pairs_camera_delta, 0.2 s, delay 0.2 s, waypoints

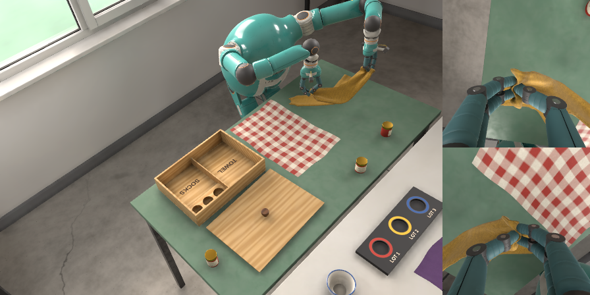R 418 -260 1852, 15 72 67, -99 5 16, 0, tips 0 -4 141, 12 8 145, -12 7 144. L 711 -380 1908, 17 72 68, -60 62 -50, 0, tips 0 5 141, 12 -8 144, -12 -7 144. Base. Camera 1368, -13 -68 -72

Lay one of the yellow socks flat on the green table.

R: position x=-12 y=+10 z=+83 rotation rx=+2.8 ry=-1.1 rz=+0.6 thumb thumb_x=+0 thumb_y=+16 thumb_z=-9 index index_x=+0 index_y=-16 index_z=-8 middle middle_x=+0 middle_y=-15 middle_z=-7 | L: position x=-14 y=+12 z=+82 rotation rx=+2.3 ry=-1.0 rz=+0.5 thumb thumb_x=+0 thumb_y=-16 thumb_z=-10 index index_x=+0 index_y=+17 index_z=-8 middle middle_x=+0 middle_y=+15 middle_z=-7 | base forward=+0 left=+0 turn_left=+0.0
